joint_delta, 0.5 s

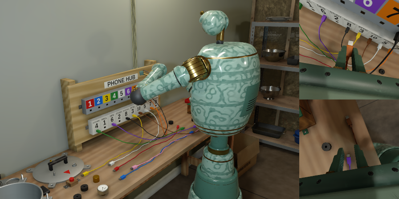R joints 89 28 -136 122 -139 94 -8, 265 -247 119, -9 -45 -89, -99 16 1, 26. L joints 59 29 -66 119 87 -139 136, 466 135 285, 50 15 -85, 25 -97 -2, 14. Torso joints 449. Base. Camera -653 1362 818, 62 -72 -32, -76 -65 -2

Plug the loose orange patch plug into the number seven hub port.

L497417534326328727152486
